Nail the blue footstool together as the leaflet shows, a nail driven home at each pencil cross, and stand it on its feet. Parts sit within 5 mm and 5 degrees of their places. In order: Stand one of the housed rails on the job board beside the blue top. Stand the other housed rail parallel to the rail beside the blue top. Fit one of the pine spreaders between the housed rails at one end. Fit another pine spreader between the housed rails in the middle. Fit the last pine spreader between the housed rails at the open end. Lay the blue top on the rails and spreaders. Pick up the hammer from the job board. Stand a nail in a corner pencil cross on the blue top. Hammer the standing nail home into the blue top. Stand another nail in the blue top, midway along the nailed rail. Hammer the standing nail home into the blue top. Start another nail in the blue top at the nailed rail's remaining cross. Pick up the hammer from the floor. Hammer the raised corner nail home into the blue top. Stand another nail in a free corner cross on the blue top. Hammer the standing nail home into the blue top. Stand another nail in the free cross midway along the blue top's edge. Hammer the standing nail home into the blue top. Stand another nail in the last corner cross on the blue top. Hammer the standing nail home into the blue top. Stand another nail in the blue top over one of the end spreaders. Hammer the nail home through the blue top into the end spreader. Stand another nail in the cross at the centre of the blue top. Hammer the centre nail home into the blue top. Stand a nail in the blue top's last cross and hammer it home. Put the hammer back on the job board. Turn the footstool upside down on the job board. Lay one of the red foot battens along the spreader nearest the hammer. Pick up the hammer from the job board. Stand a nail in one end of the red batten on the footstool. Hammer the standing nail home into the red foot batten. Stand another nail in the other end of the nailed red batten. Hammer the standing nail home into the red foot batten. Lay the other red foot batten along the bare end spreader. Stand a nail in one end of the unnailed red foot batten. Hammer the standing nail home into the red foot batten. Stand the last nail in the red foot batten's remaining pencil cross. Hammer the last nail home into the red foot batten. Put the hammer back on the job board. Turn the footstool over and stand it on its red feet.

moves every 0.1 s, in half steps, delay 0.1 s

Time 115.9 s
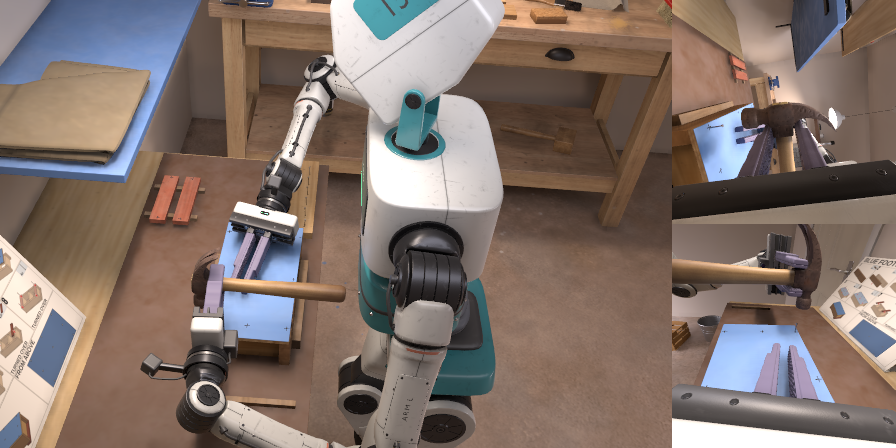C542 R469761489471533410405500530014e510720619 L463736474498499600500400499032e534761393

L499488498504500501500
L496440493528502508500
L492400488549502514500
L493424490535502512500
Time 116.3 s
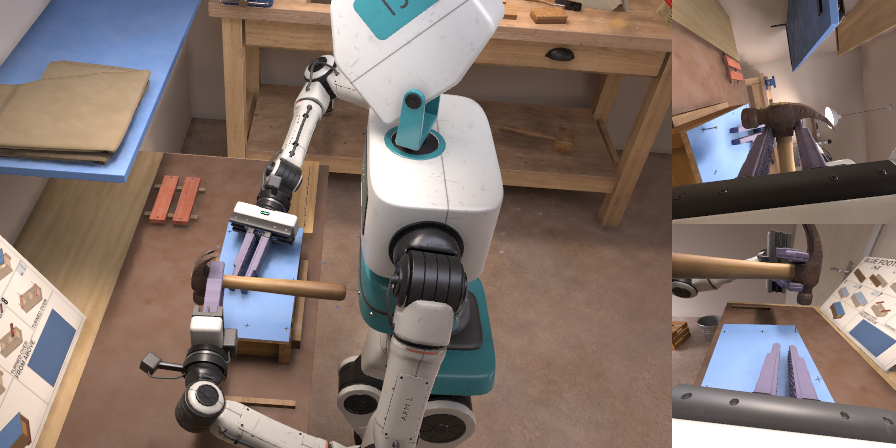C542 R469761489471533410405500530014e510720619 L463728473500486599504401486032e532764399

L496494499508500498500
L491642518470500464500
L490732526448500443500e532486463
L499548504492500488500e509496489
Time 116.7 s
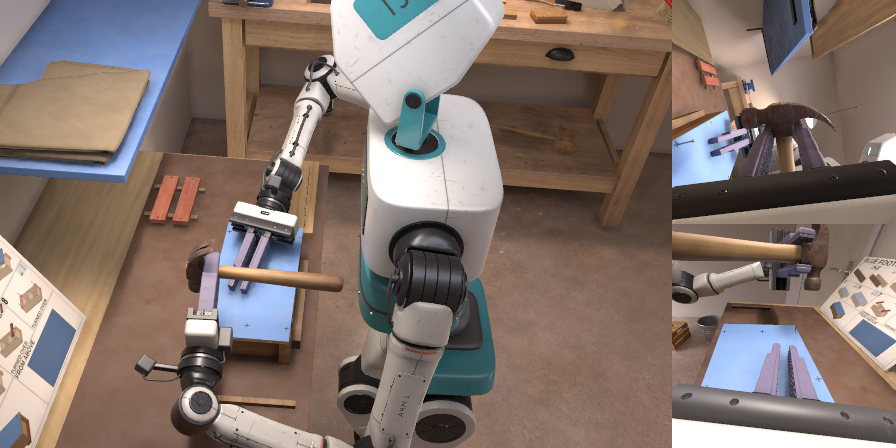C542 R469761489471533410405500530014e510720619 L461742475498492600490401491032e535763397

L507372481525498534500
L496474495506500505500
L495656518465502461500
L501538504495500491500
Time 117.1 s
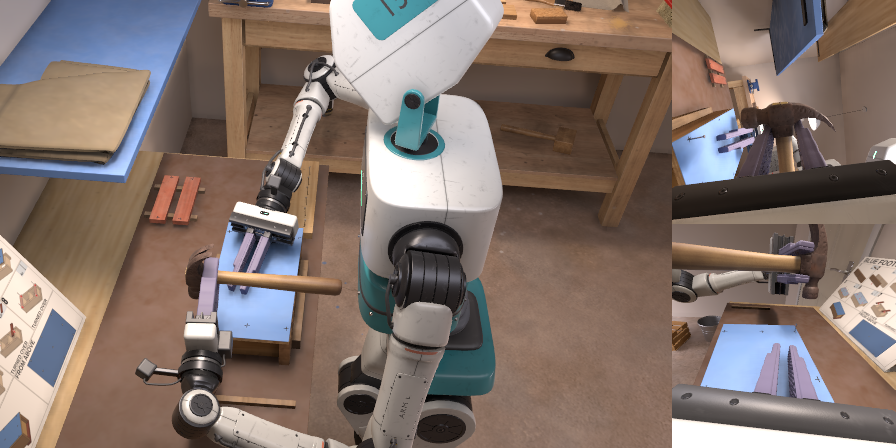C542 R469760489471533410405500530014e510720619 L461742475498493600489401492032e535763396

L507372483525498534500
L497474497506500505500
L495656518465502461500
L501538502497500490500
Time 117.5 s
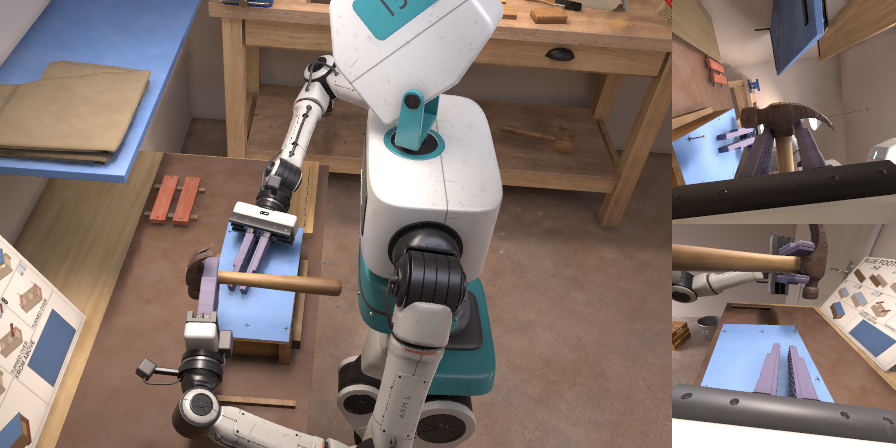C542 R469760489471533410405500530014e510720619 L461742475498493600489401493032e535763397

L507372481525498534500
L497474497504500505500
L495656518465502461500
L501540502497500490500
